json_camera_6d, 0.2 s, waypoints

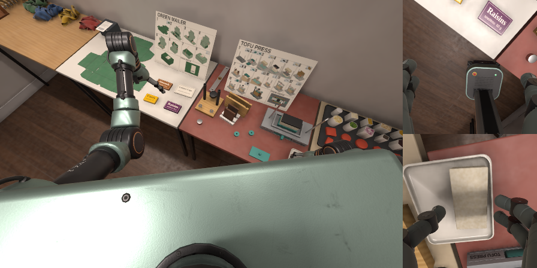R 499 153 769, 0 40 92, -83 -51 22, 61, tips 0 -40 145, 12 39 146, -12 39 147. L -253 -192 699, 0 40 92, 99 -10 4, 126, tips 0 75 145, 12 -74 147, -12 -74 147. Base. Camera 832, 0 -39 -92
{"right": {"position": [0.499, 0.153, 0.769], "rotation": [-0.554, 0.765, -0.329, -0.833, -0.508, 0.220], "gripper": 0.061, "thumb": [0.000, -0.040, 0.145], "index": [0.012, 0.039, 0.146], "middle": [-0.012, 0.039, 0.147]}, "left": {"position": [-0.253, -0.192, 0.699], "rotation": [-0.112, -0.912, 0.394, 0.994, -0.103, 0.044], "gripper": 0.126, "thumb": [0.000, 0.075, 0.145], "index": [0.012, -0.074, 0.147], "middle": [-0.012, -0.074, 0.147]}, "base": [0.000, 0.000, 0.000]}

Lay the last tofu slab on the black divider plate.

{"right": {"position": [0.500, 0.154, 0.771], "rotation": [-0.555, 0.764, -0.329, -0.832, -0.509, 0.221], "gripper": 0.062, "thumb": [0.000, -0.040, 0.145], "index": [0.012, 0.038, 0.146], "middle": [-0.012, 0.038, 0.147]}, "left": {"position": [-0.253, -0.192, 0.699], "rotation": [-0.112, -0.913, 0.393, 0.994, -0.103, 0.044], "gripper": 0.126, "thumb": [0.000, 0.075, 0.145], "index": [0.012, -0.074, 0.147], "middle": [-0.012, -0.074, 0.147]}, "base": [0.000, 0.000, 0.000]}
